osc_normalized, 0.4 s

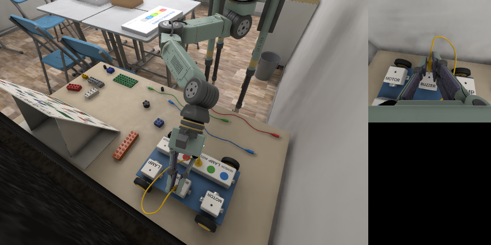R 1001 51 907, 78 5 -62, 7 -100 0, 11. Camera 1122 130 1357, -56 -25 -79, -41 91 0

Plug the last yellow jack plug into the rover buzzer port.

[0.005, -0.002, -0.021, -0.006, -0.011, 0.001, 0.85]
